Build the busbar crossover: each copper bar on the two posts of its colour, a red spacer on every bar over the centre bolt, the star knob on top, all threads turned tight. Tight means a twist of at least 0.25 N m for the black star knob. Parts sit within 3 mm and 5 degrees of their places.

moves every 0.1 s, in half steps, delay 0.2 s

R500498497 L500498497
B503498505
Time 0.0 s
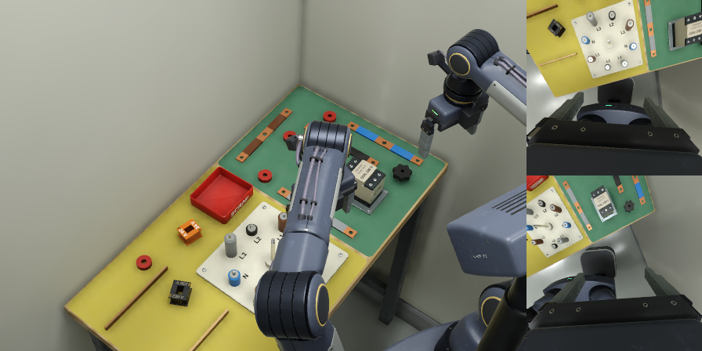C552 R599777488500600500586500551110e652735432 L535793451500600500586500552110e519734374

B510493518
R500500500 L500500500 B521487535
B531481551
B537477562
B539475567
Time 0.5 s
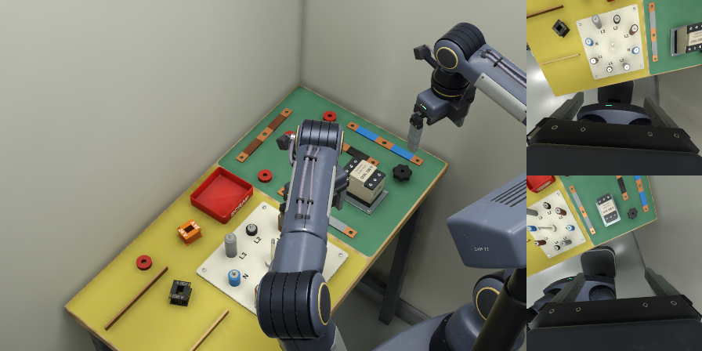C552 R594777492500600500583500556110e650735440 L532793452500600500583500556110e519734376

B541475569
B537478562
B530482551
B521486537
B511492519
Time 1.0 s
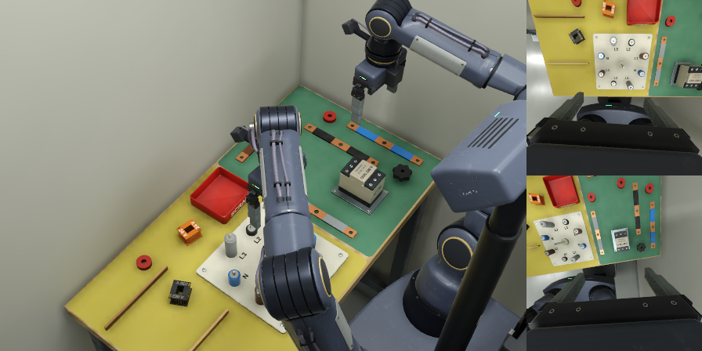C552 R563778515500600500567500574110e632735475 L513793461500600500566500575110e520734382

hold
hold
hold
hold
hold
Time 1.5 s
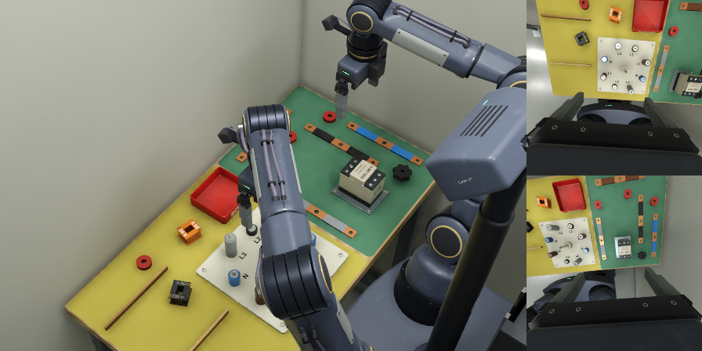C552 R557777518500600500563500578110e626735484 L510793461500600500563500578110e520734383

hold
hold
R502512509500500500460 L487508495500498500460
R502530523500500500460 L468520492500496500460
R501554543500500500460 L441536489500490500460
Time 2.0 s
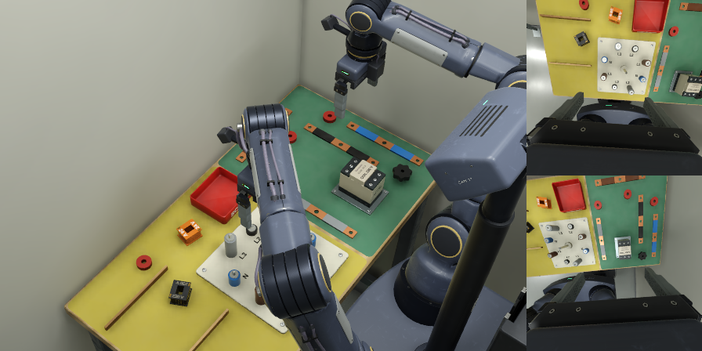C552 R557777518500600500563500578110e626735484 L509793461500600500563500578110e520734384

R502572558500498500460 L418550485501488501500
R502584567500498500460 L407558482501486501500
R501588569501498501464 L403558481501486501460
R503588571 L403558481500484500466
R503588571 L402560482500484500500
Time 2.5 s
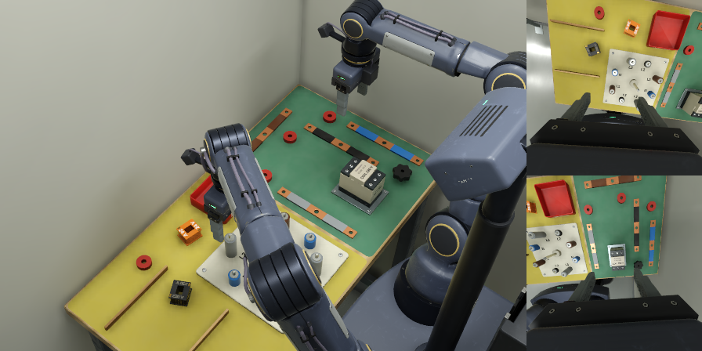C552 R557792530500600499562500578070e623736488 L493803459500600500556500583086e517735384

R503588571 L402560482501486501500
R503588571501498499500 L404558482501486501500
R503592568 L410556482501486501500
R502596561 L418550485500488500500
R502600550 L435538486500490500500
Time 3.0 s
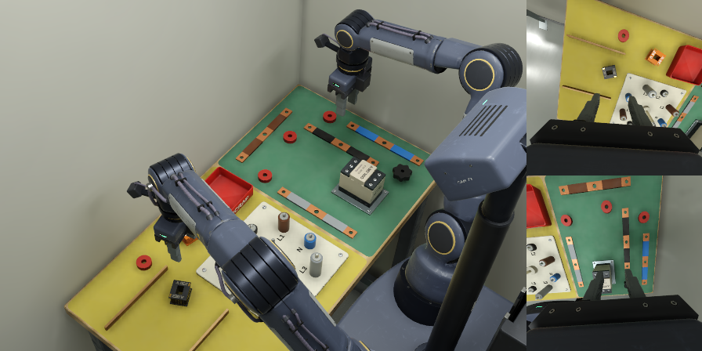C552 R557818551500600500561500579038e615740499 L465821454500600500543500590052e508740390

R503604541 L451530488501492501500
R502596526 L468520492501494501500
R501582513501498501500 L479512495
R501566504 L487506495
R501546501 L494502497
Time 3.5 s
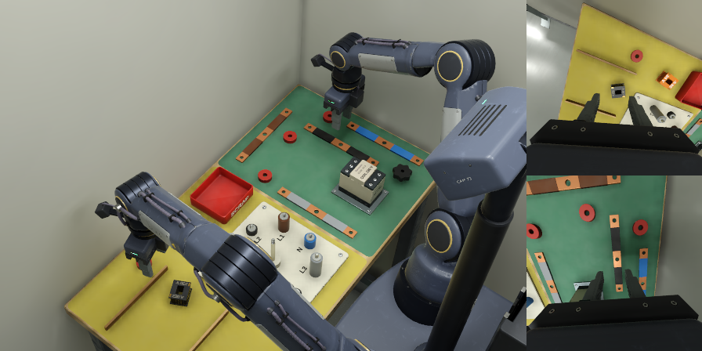C552 R557844562500600500561500579038e607748513 L451830451500600501536499593052e500745394

R501530499
R501520499
R501510499
hold
R500500497
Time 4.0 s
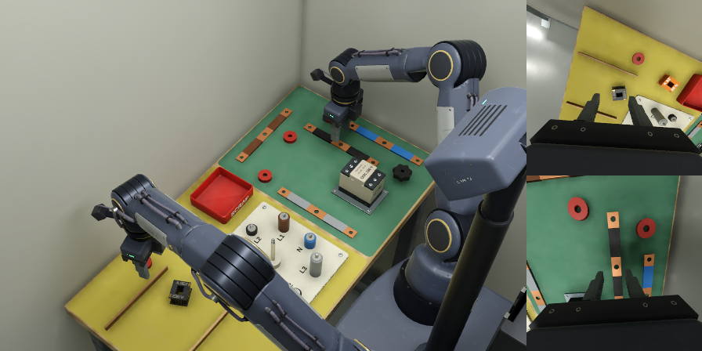C552 R557855563500600500560500580038e604752517 L450830451500600501536499593052e499746395

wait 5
R502496496 L502498496
hold
hold
hold
R504510502500502500500
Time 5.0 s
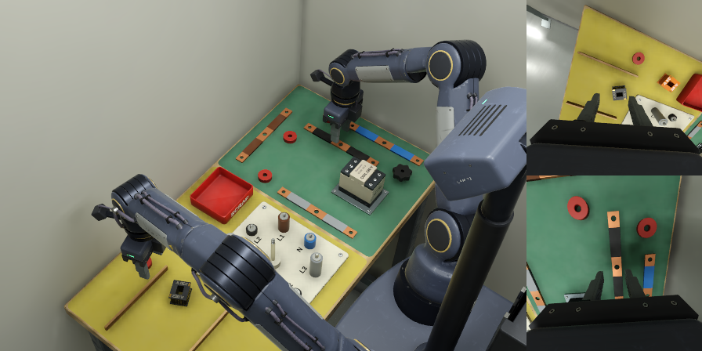C552 R557855562500600500560500580038e604752517 L450830451500600501536499593052e499745395

R507522502
R510538502500502500500
R507544502e496522522
R506538500
R501526499
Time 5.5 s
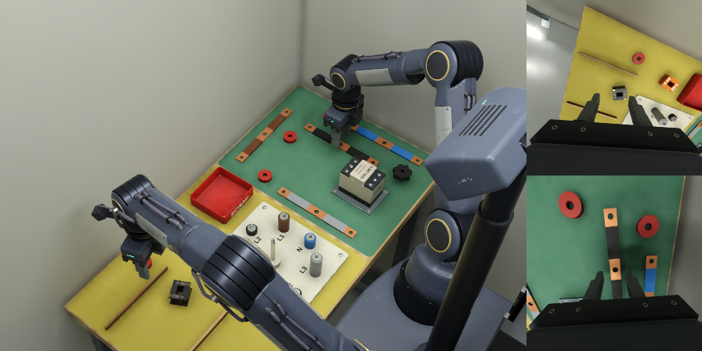C552 R559861563500600500561500579038e604754519 L450830451500600501536499593052e499745395

R500512497
R500504497
hold
R501498499500500500462
hold
hold
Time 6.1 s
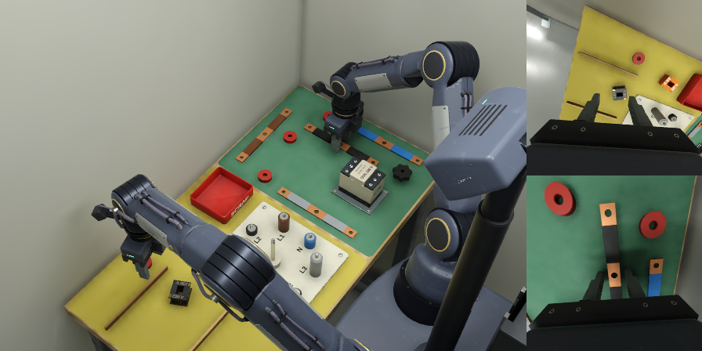C552 R559866563500600500561500579038e603757522 L450830451500600501536499593052e499745395

hold
hold
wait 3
R500482497
R500462497
R499430499
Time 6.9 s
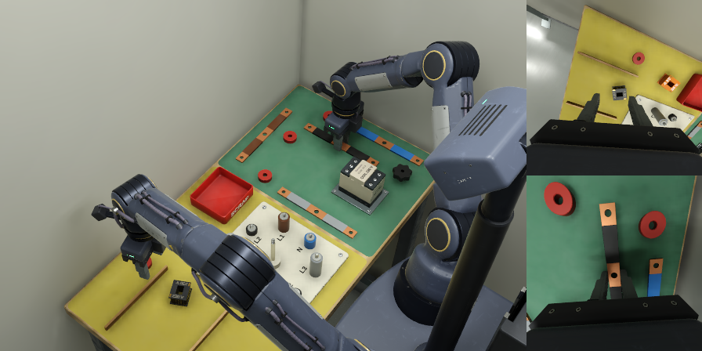C552 R559866563500600500562500579022e603757522 L450830451500600501536499593052e499745395

R500404497
R496390487500502500500
R487392471500504500500
R474410448500506500500
R462432426500508500500
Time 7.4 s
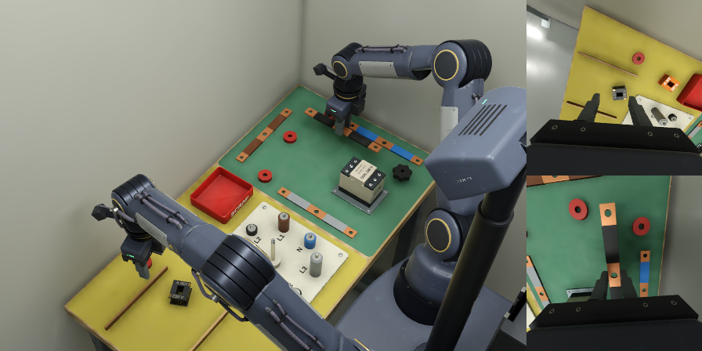C552 R558847562500600500562500579022e607750514 L450830451500600501536499593052e499745395

R455460410500510500500
R452480400500512500500
R450494399500512500500
R449496397500512500500
R449498397499512501500
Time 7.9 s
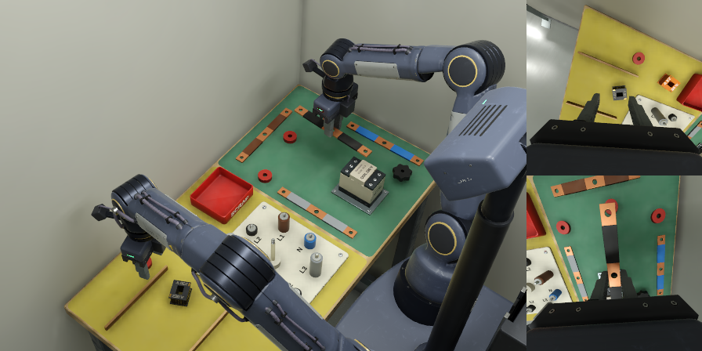C552 R549833543500600500568500573022e609742504 L450830451500600501536499593052e499745395

R449498397499512501500
R450498399500512500500
R449498397500512500500
R450498399500512500500e465502497
R449498397499512501500
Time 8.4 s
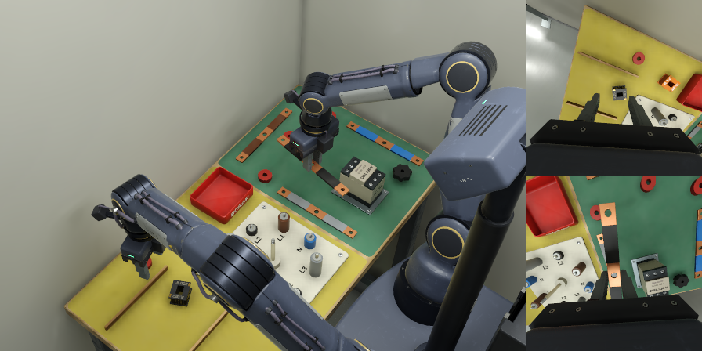C552 R535832517500600500576500565022e604739499 L450830451500600501536499593052e499745395

R449498397499512501500
R450498402500512500500
R454496409500512500500
R459496418499510501500
R469498434499508501500
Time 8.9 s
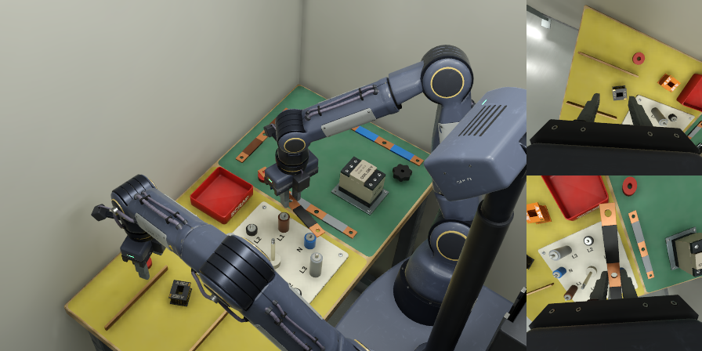C552 R522833491500600500582500557022e592740496 L450830451500600501536499593052e499745395

R474500442500506500500
R480504458500504500500
R487510471499504501500
R494514484
R499516493
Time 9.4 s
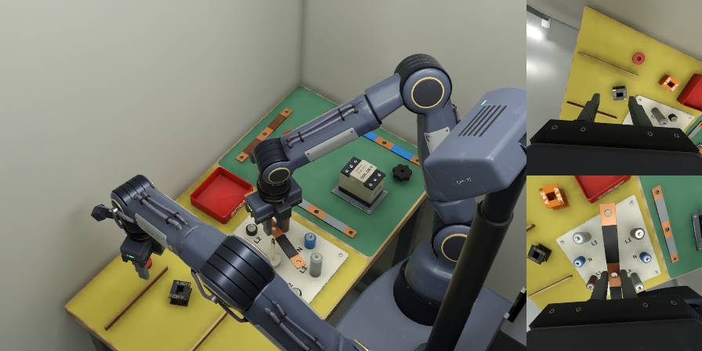C552 R513833474501600500586499551022e582741492 L450830450500600501536499593052e499745395

R501512499
R503506500
R503502500
hold
hold
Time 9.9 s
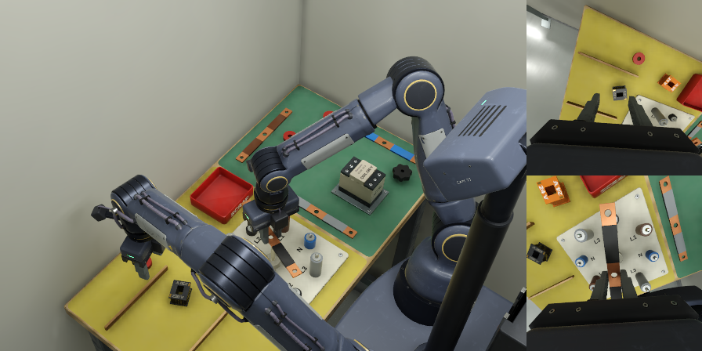C552 R512837472500600500587500550022e579742491 L450830451500600501536499593052e499745395

R503498500
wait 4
R503498500
hold
hold
R506502503
R511506506501502499500
R510514505
R504520502
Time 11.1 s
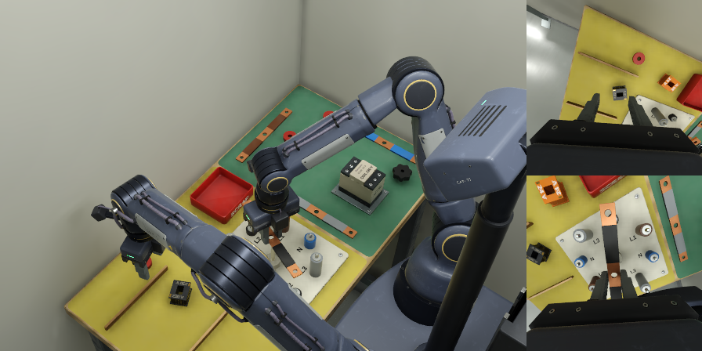C552 R513837472500600500587500550022e579742492 L450830450500600501536499593052e499745395

R503524500
R503528500
R504538499
R501550499
R503556500
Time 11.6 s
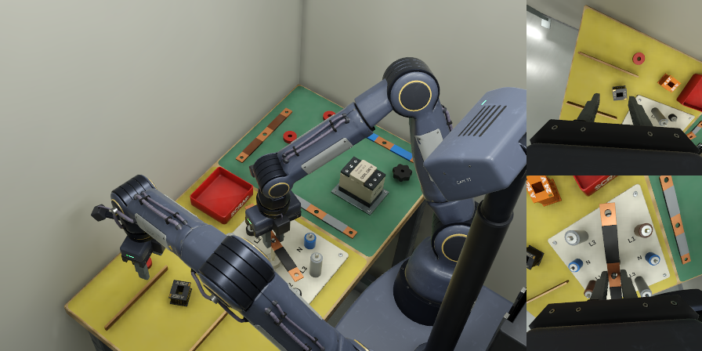C552 R514843473501600500587499549022e577743492 L450830451500600501536499593052e499745395

R503554500
R503544500
R503530500e481516506
R503518500e487512507
R503512500e491508505
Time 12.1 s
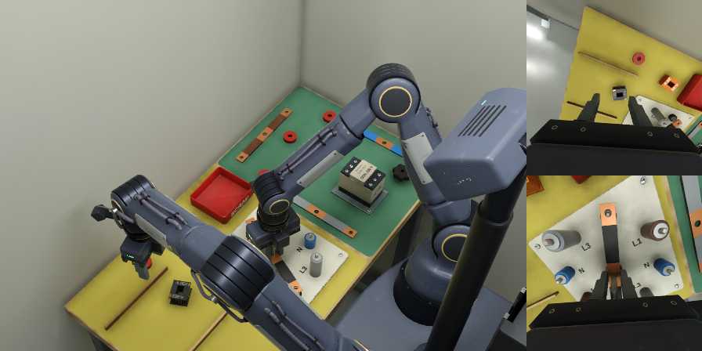C552 R514857473501600500587499549022e569747492 L450830450500600501536499593052e499745395

hold
R503500500501500501500
hold
hold
R503502500500500500515
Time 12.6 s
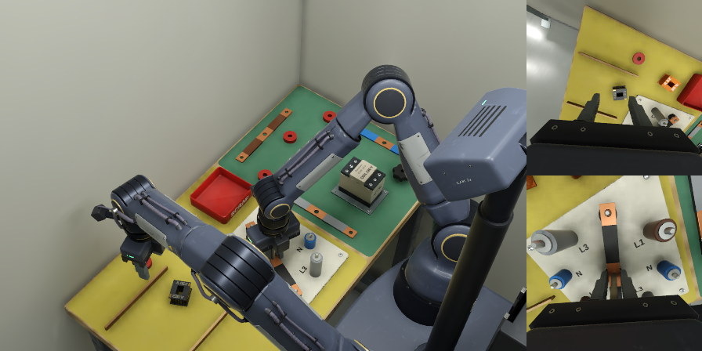C552 R514860473500600500587500549022e568749493 L450830450500600501536499593052e499745395

hold
hold
hold
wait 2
R501496499501500501515
R501482499
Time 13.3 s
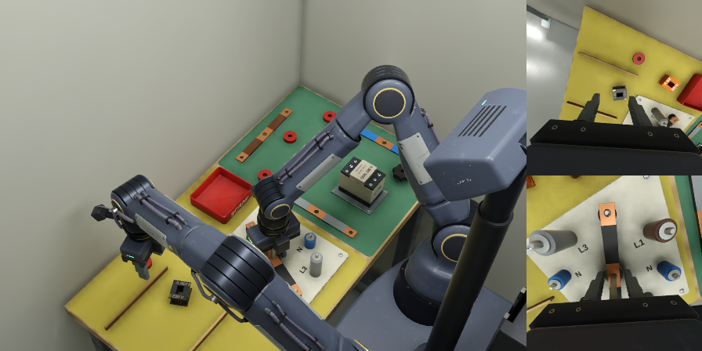C552 R514860473500600500587500549037e568749493 L450830451500600501536499593052e499746395

R501462499500500500500
R501434499
R503410503
R504398519500498500500
R507404540500494500500
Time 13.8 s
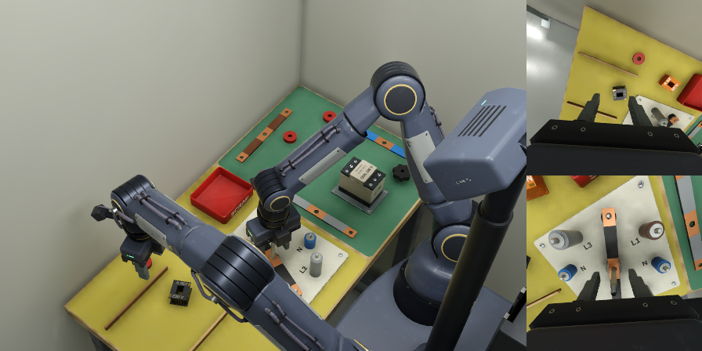C552 R514851473500600501587500549052e572746493 L450830451500600501536499593052e499745395

R511434571500490500500
R513462594500488500500
R514486607500486500500
R514494612500486500500
R514500610500486500500
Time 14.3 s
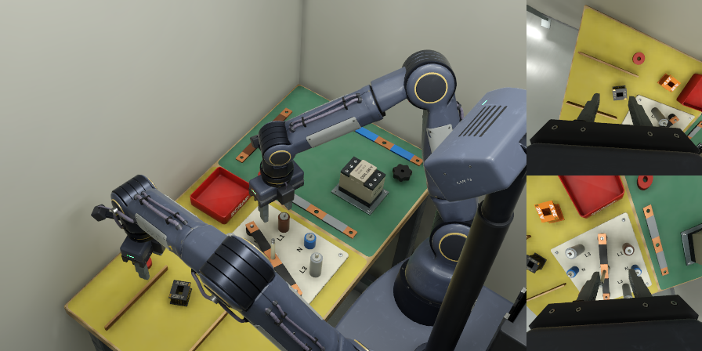C552 R515833489500600500583500555052e586741495 L450830451500600501536499593052e499746395

R515500611500486500500
R515500608501486499500e510520537
R514500610501486499500
R515500608500486500500
R514498610501486501500
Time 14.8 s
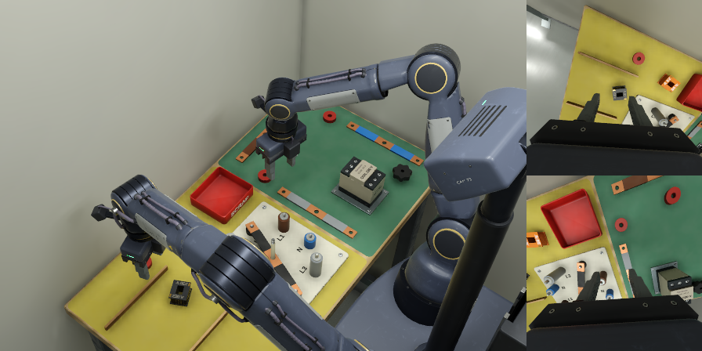C552 R519833518500600500575500566052e590745504 L450830451500600501536499593052e499745395

R514498610501486501500
R514500610501486501500
R514506607501486499500
R515514608501486499500
R513536597500486500500
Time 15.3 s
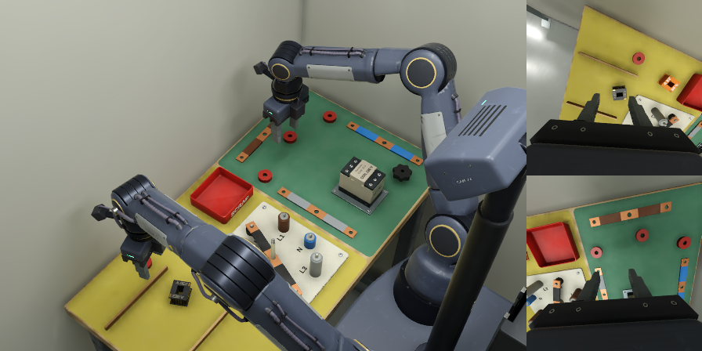C552 R522833547500600500566500575052e590751513 L450830451500600501536499593052e499745395

R511556580501490501500
R508568553501494501500
R505568528503496500500
R501556510
R501544501
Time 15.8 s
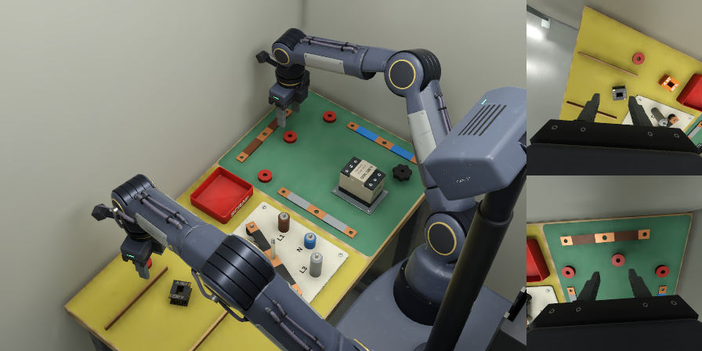C552 R524846568500600500559500581052e586764523 L450830451500600501536499593052e499745394

R501528499500500500500
R501518499
R501508499
R501502499
hold
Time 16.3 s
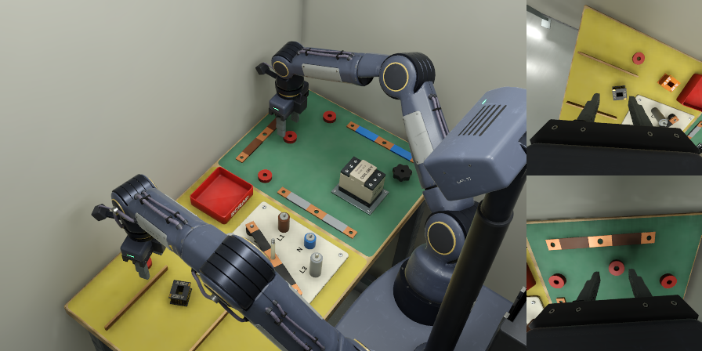C552 R524855569500600500558500581052e584768526 L450830451500600501536499593052e499745394

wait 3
R500498497
hold
R500498497
hold
hold
R504510499
R508522500
R510534502
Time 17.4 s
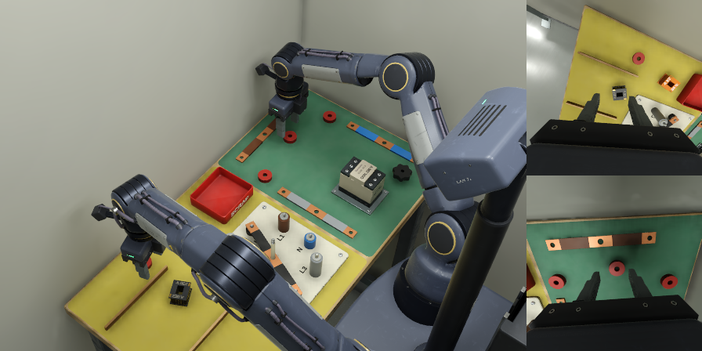C552 R524855569500600500558500581052e584768526 L450830451500600501536499593052e499745394

R507540502e501524516
R504536499
R501524499
R500510497
R501504499
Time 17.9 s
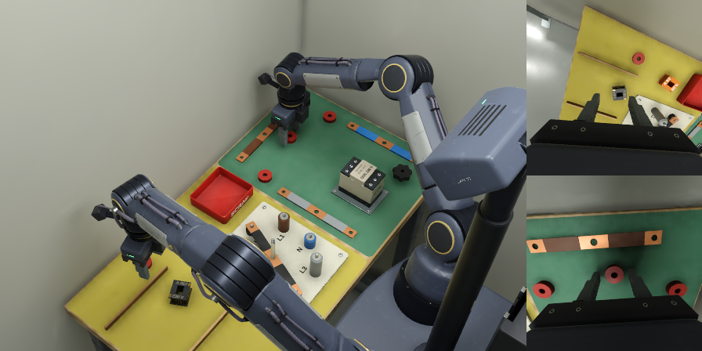C552 R526864570500600500558500581052e584772529 L450830451500600501536499593052e499745394

hold
hold
R501498499500500500460
R500498497500500500460
R500498497500500500460
R501498499500500500460
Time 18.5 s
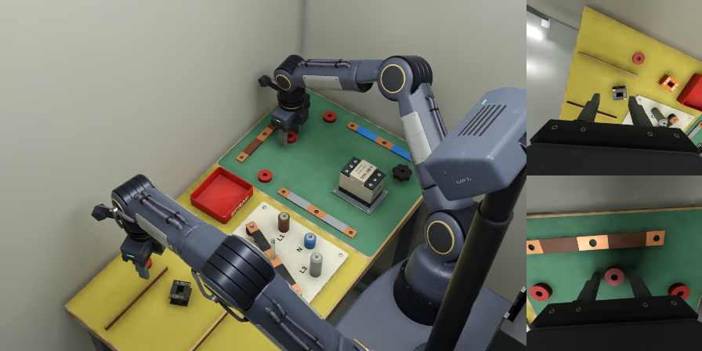C552 R526866570500600500558500581052e584773529 L450830451500600501536499593052e499745394

R501498499500500500465
hold
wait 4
R501482499
R501462499501500501500
R501432499
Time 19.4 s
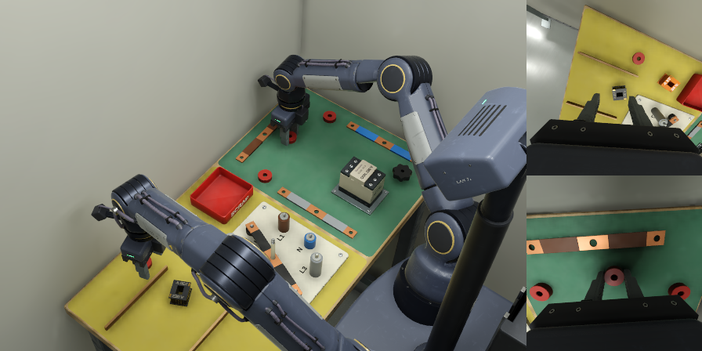C552 R525866570500600500558500581034e583773529 L450830451500600501536499593052e499745394

R500410494
R499396487
R497396473
R495410447
R493432422
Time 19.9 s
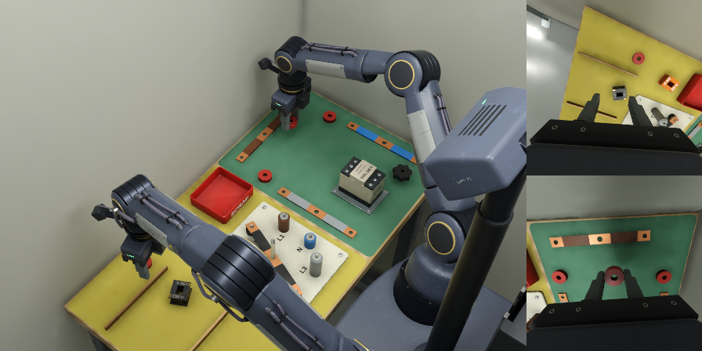C552 R525848569500600501558500581034e586765525 L450830451500600501536499593052e499745394

R488458405
R487480395
R487494392
R487496392
R487498389499500501500
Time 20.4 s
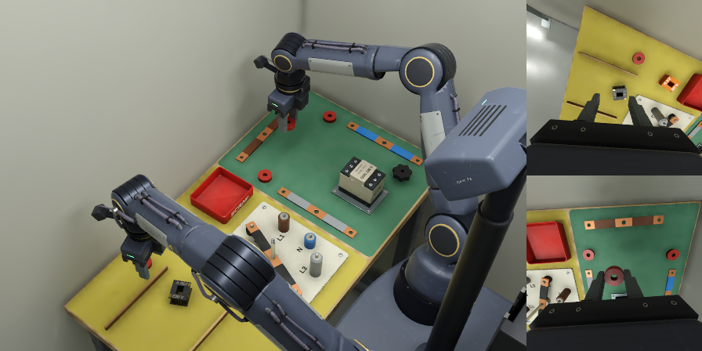C552 R523833548500600501558499581034e591752514 L450830451500600501536499593052e499745395

R487498389e502482476
R487498389
R487498389
R486498390
R487500392
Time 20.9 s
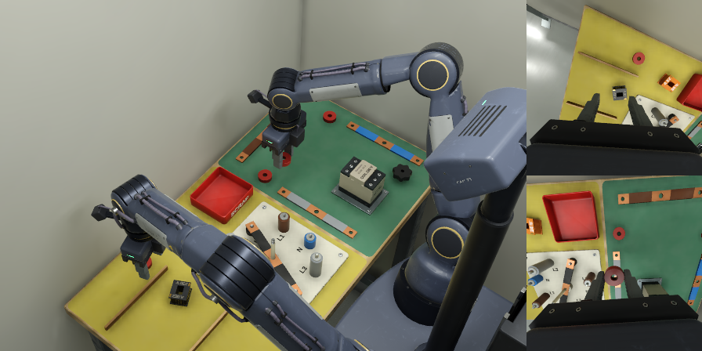C552 R519832520499600501558500581034e592746506 L450830451500600501536499593052e499746395

R486500390
R487500395
R491498405
R492498415
R493498430
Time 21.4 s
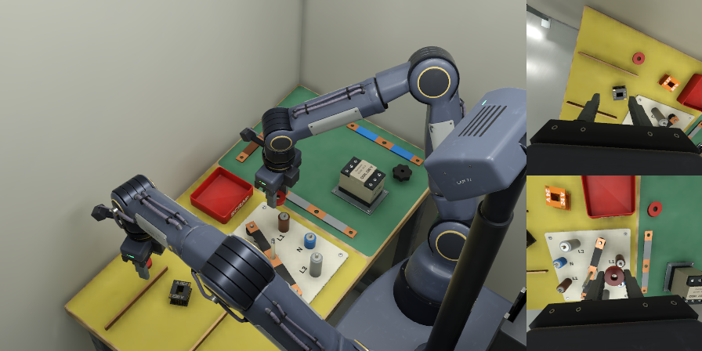C552 R516832492499600501559500581034e588742499 L450830451500600501536499593052e499746395

R494500443
R496506457
R498512469
R501516483
R500516494
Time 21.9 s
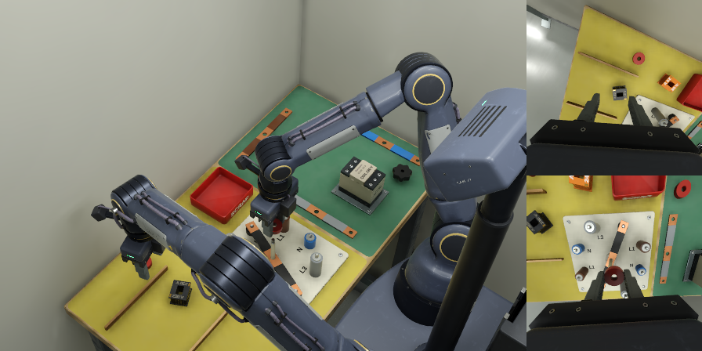C552 R514833475499600500559500581034e583742494 L450830450500600501536499593052e499746395

R501512499
R501506499
R503502500
hold
R503500500
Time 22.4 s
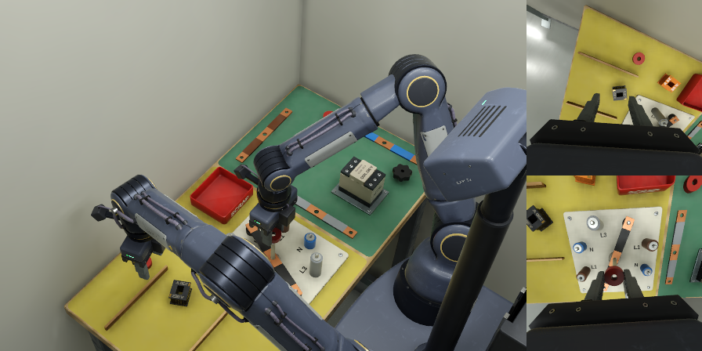C552 R513837472499600500559500581034e580742494 L450830451500600501536499593052e499746395

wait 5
R503500500
hold
hold
hold
R501504501
R501512501
R501518501
R500522500499500499500e484512509
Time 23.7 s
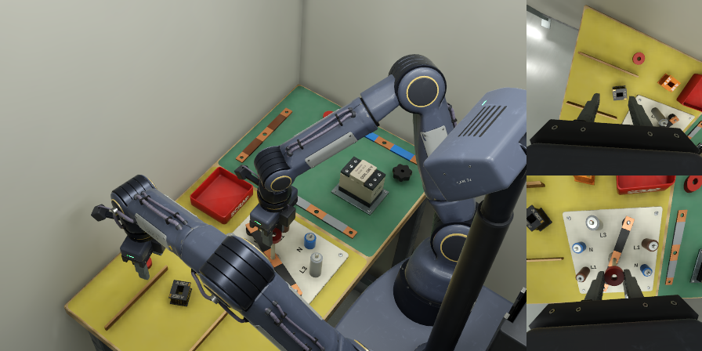C552 R514837473499600500558500581034e580743494 L450830451500600501536499593052e499746395

R503524500e483512511
R503528500e483510508
R501538499e479512503
R501548499e473516503
R503552500e472518505
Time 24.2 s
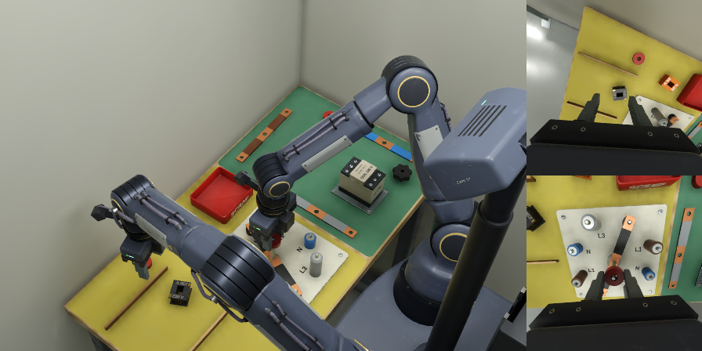C552 R513843473500600499558500581034e577745496 L450830451500600501536499593052e499745395

R503550500e472518505
R503542500e476516503
R503528500e481512504
R503516500e487508501
R503510500e492506500
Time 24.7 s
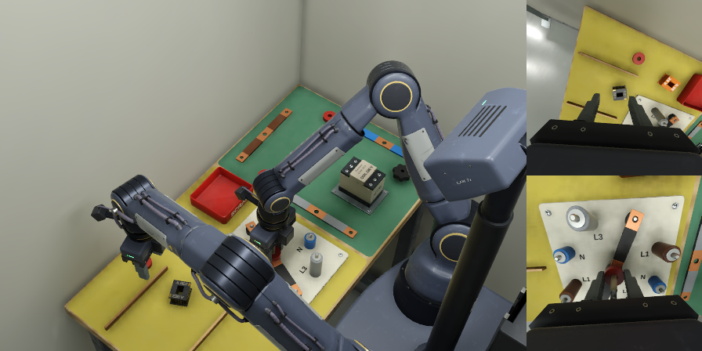C552 R513856473500600499558500581034e570749496 L450830451500600501536499593052e499746395

Re494504500
hold
hold
hold
R503502500500500500515
hold
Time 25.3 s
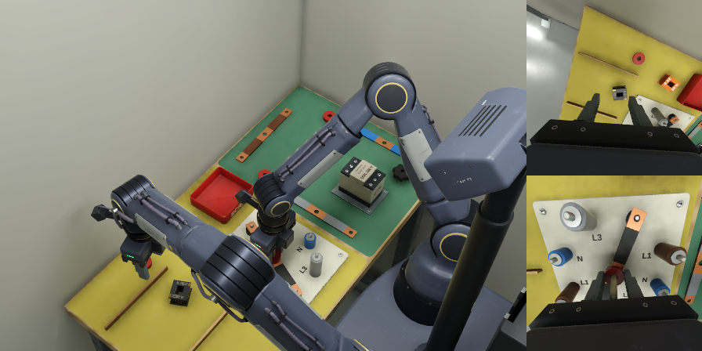C552 R513859473500600500558500581034e569749496 L450830450500600501536499593052e499745395

hold
hold
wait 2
R501490499501500501518
R501474499
R501448499
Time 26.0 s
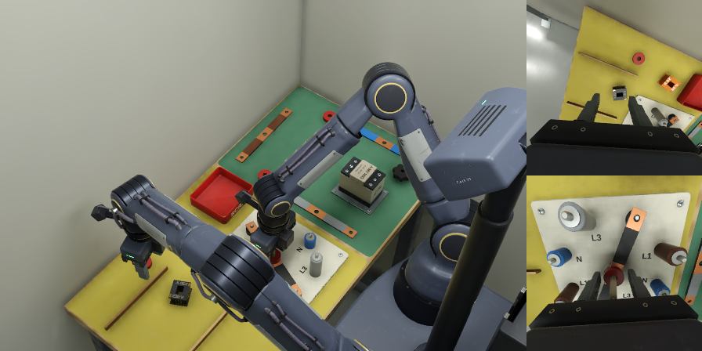C552 R514859473500600500558500581056e568750496 L450830451500600501536499593052e499745395

R503420500
R509402510
R523402528
R542426548
R558456569
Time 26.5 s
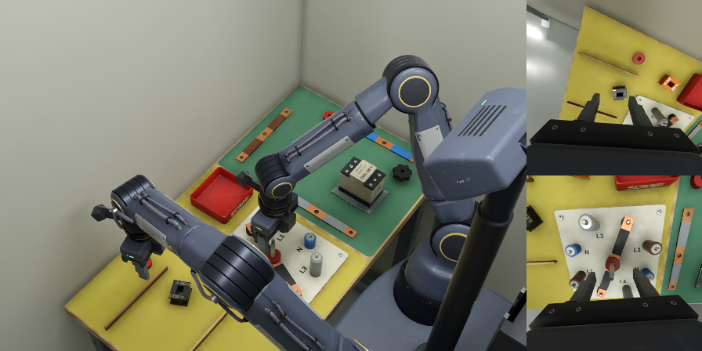C552 R514843474500600500558500581067e578744495 L450830450500600501536499593052e499745395

R569482581501502499500
R573494588
R570498585
R572500586
R572500586
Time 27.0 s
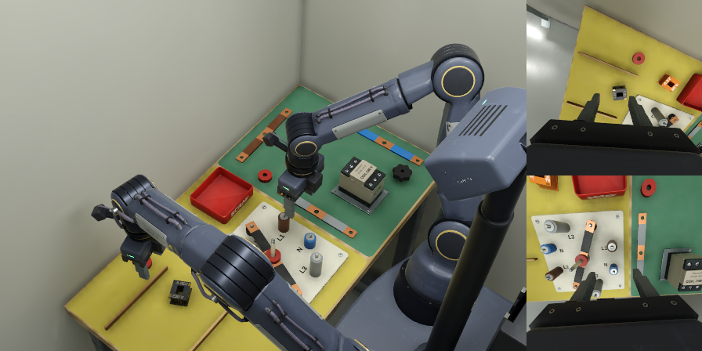C552 R530833494500600501559500581067e598739497 L450830451500600501536499593052e499745395

R573500588
R572498586500502500500
R570498585
R572498586
R572498586
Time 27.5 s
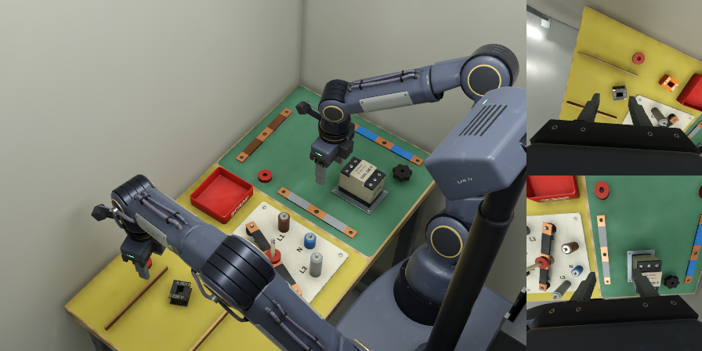C552 R548833517500600500560500580067e613737495 L450830451500600501536499593052e499745395

R572498586
R570498585
R572502584501502499500
R570510582
R563526578
